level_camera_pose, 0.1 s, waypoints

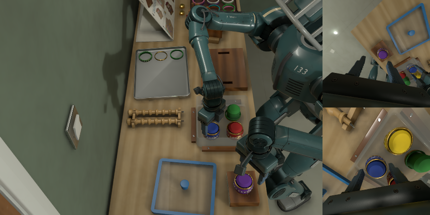R 99 1149 821, 0 100 -1, 67 0 74, 70. L 188 963 514, 1 100 0, -59 0 81, 60. Base. Camera 1209, -7 78 63, 100 8 0
R525787455500600499567500574070 L547741378501600500441500581060 B500500500

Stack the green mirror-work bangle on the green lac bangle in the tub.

R521781461499600500567501574070 L547741378501600501442500581060
